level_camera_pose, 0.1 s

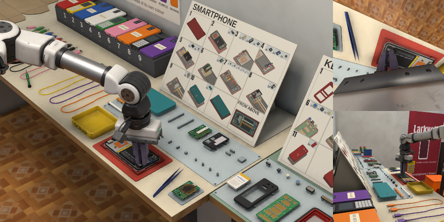R -109 923 1148, 1 100 1, -96 0 27, 7. Camera 949, -3 56 83, 100 5 0
R473731537501600501404500527007

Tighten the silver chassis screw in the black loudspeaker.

R473731537501600501404501473009
